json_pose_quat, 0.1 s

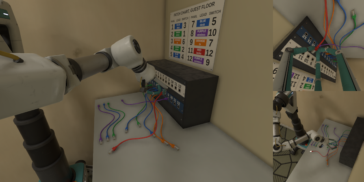R 646 -152 999, 56 36 -75, -50 86 3, 7, tips 0 -21 198, 4 1 199, -4 0 199. Base. Camera 395 -685 1262, 22 89 -40, 96 -27 -6
{"arm": {"position": [0.646, -0.152, 0.999], "rotation": [0.340, -0.238, 0.903, 0.108], "gripper": 0.007, "thumb": [0.000, -0.021, 0.198], "index": [0.004, 0.001, 0.199], "middle": [-0.004, 0.000, 0.199]}, "base": [0.000, 0.000, 0.000]}

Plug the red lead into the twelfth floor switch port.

{"arm": {"position": [0.672, -0.181, 0.965], "rotation": [0.343, -0.184, 0.917, 0.083], "gripper": 0.011, "thumb": [0.000, -0.013, 0.196], "index": [-0.010, -0.006, 0.193], "middle": [0.010, -0.006, 0.193]}}
